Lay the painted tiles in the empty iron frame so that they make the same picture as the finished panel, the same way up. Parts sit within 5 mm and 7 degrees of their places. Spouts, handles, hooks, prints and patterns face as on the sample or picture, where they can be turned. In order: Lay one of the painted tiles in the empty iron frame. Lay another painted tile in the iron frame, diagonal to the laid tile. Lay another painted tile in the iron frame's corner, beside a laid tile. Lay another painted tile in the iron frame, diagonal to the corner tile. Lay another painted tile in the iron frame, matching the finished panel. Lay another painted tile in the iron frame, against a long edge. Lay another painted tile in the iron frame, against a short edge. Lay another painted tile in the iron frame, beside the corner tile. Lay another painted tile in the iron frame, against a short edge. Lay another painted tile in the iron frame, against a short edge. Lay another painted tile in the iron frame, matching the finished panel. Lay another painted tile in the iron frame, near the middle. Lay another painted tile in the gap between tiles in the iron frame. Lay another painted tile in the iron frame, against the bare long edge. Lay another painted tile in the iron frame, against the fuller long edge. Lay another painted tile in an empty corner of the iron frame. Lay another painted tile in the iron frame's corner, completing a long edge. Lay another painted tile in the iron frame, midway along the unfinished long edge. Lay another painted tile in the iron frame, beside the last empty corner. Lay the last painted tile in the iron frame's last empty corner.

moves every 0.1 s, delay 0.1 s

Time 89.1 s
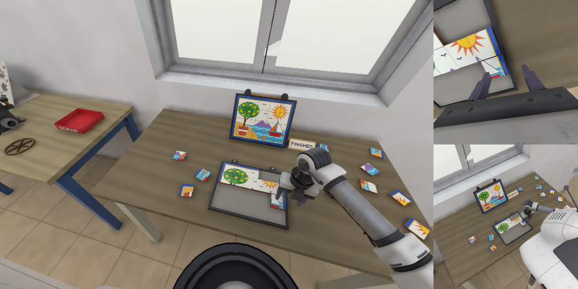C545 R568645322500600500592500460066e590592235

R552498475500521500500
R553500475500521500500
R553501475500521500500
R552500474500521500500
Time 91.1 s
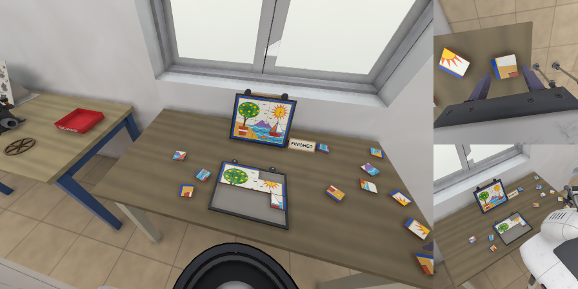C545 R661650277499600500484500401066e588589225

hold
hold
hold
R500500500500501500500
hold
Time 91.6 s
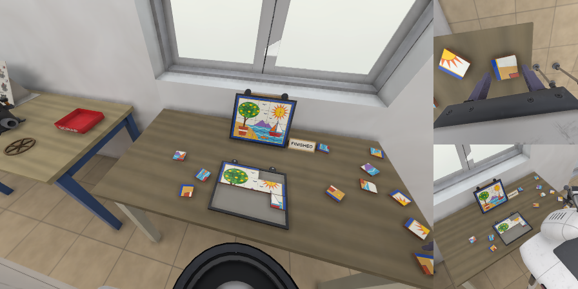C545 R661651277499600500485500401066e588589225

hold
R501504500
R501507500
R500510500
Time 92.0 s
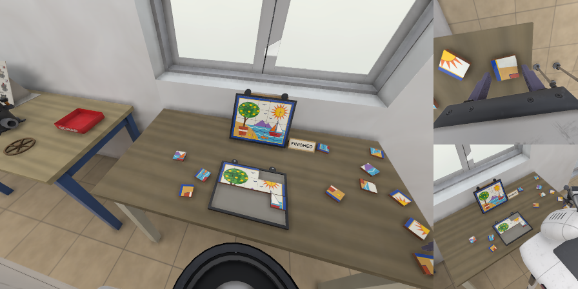C545 R661652277499600500484500401066e588589225

R500509500
R500507499
R500505500
hold
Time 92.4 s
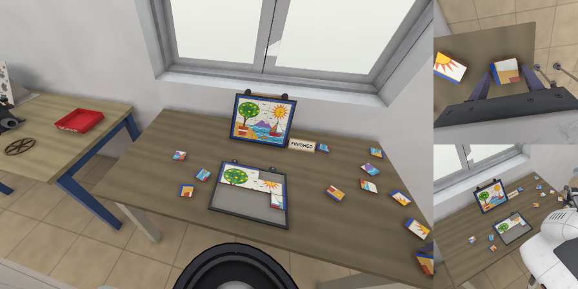C545 R661655277499600500484500401066e588591225

hold
R500500500500500500479
hold
hold
hold
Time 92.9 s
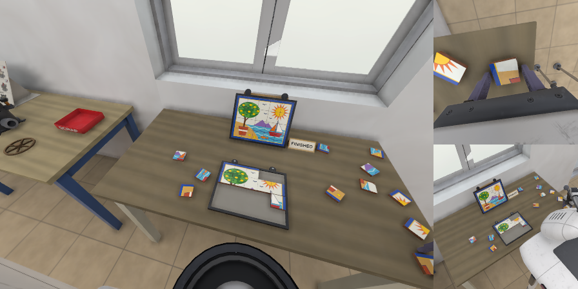C545 R661655277499600500484500401054e588591226

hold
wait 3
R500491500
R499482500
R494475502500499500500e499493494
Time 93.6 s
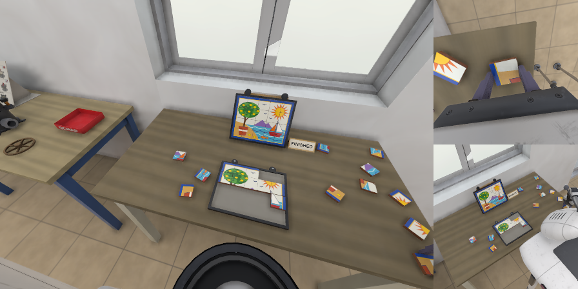C545 R661653277499600500484500401054e588589225

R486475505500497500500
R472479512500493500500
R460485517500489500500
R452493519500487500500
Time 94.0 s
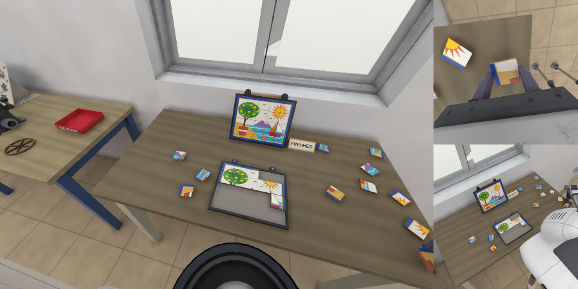C545 R655645279500600500488500401054e587588221

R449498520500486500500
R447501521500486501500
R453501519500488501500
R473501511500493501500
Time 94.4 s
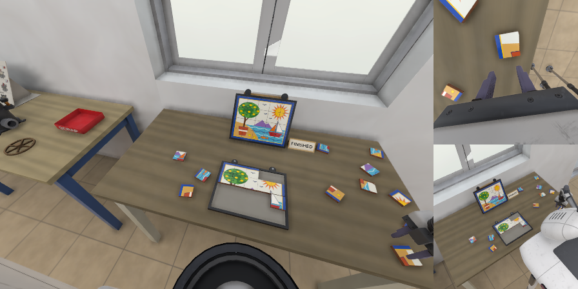C545 R632643289500600500510500401045e583589212

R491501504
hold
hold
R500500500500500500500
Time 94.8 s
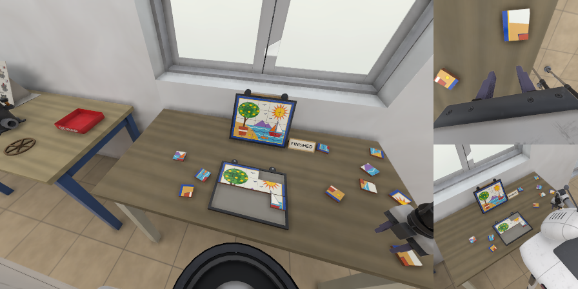C545 R628643290500600500514500401045e583589212

hold
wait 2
R507499497500502500521
R517500494500504500500
R533503488500507500500
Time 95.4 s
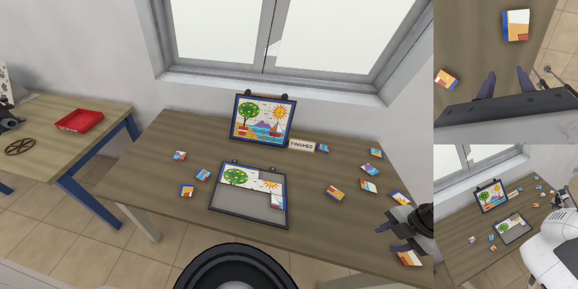C545 R629643290500600500513500401045e583589212

R544508484500509500500
R542513485500509500500
R531516489500507499500
R517515495
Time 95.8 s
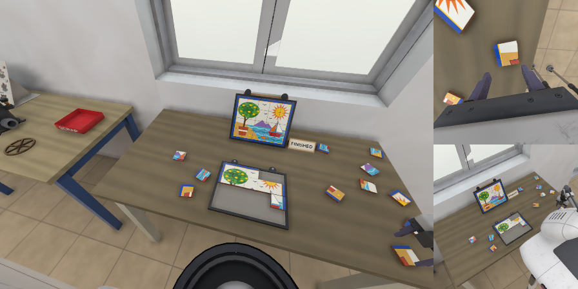C545 R644646284499600500502500400066e585589216

R507511498
R502506500500500500500
hold
hold
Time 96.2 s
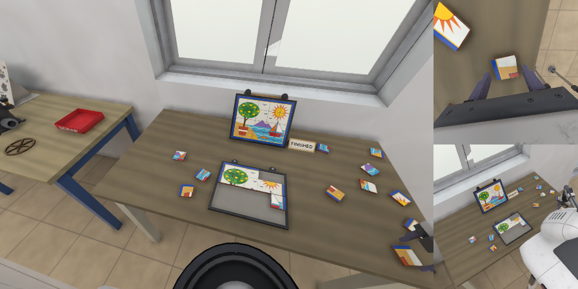C545 R649651283500600500499500400066e585590219

hold
hold
R500504500
R500508500
R500511500
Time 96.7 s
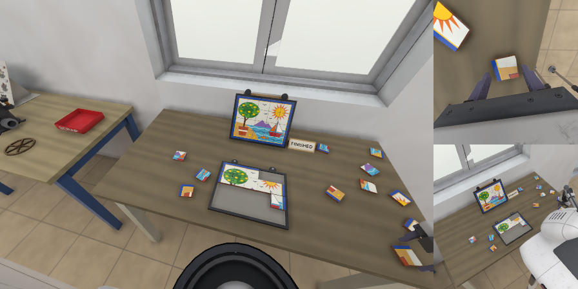C545 R649652283500600500499500400066e585591219

R500510500
R500508500
R500505500
hold
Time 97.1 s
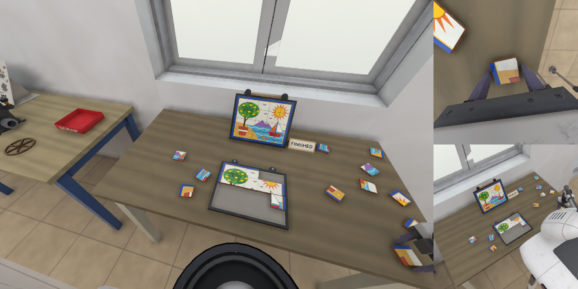C545 R649656283500600500499500400066e585593219

R500501500
R500500500500500500479
hold
hold
hold
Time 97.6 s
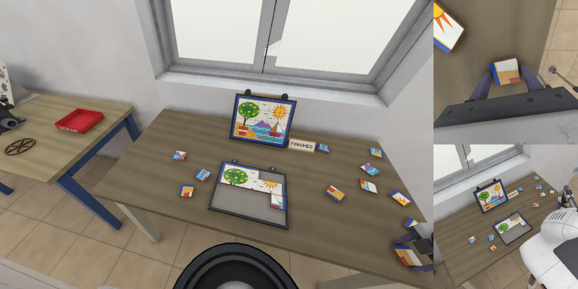C545 R649656283500600500499500400054e585593219

hold
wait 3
R500491500
R499482501
R494475503500499500500
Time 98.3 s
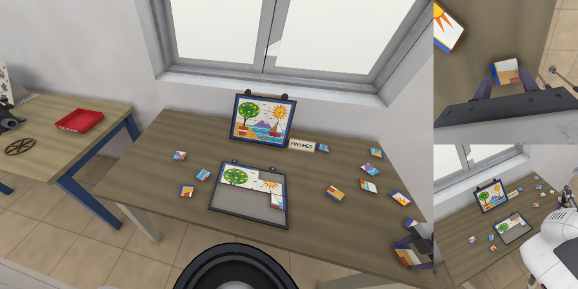C545 R648655283500600500499500400054e585592219

R486475505500497500500
R473479511500493500500
R461485515500490500500
R453493519500488500500e496503491
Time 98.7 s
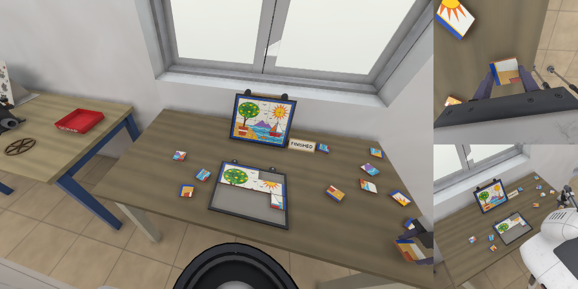C545 R643645285501600500503500400054e585588216

R449498520500487501500e496507493
R448500521500486501500
R448500520500486501500
R448501521500486500500
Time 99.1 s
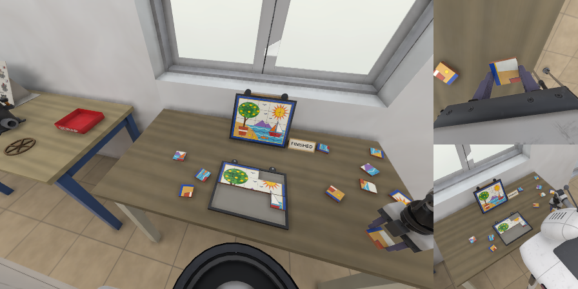C545 R622643294501600500522500402054e583589212

R448501521500486500500
R448500521500487501500
R448500521500487501500
R448500521500487501500e505506515
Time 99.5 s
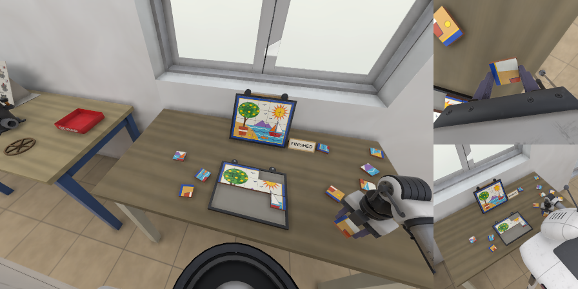C545 R601643302501600500540500409054e583590214

R448500521500486500500
R448500521500486500500
R448500520500487500500
R449500520500487501500
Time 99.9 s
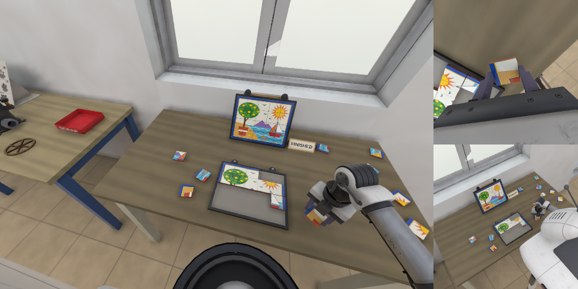C545 R576643312501600500559500420054e587592224

R449500521500487501500
R448500521500486501500e507505540
R448500521500486500500e506506544
R448500521500487500500
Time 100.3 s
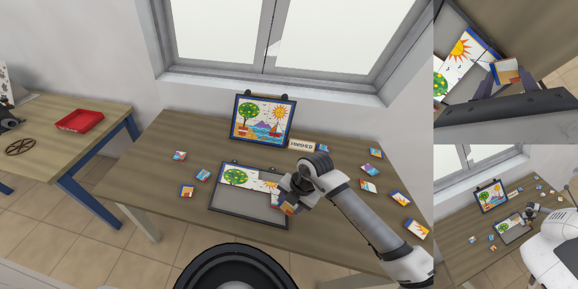C545 R555643320500600500574500433054e590593240

R448500521500487500500
R448501520500486501500
R449503520500486501500
R449505521500487500500e490505557
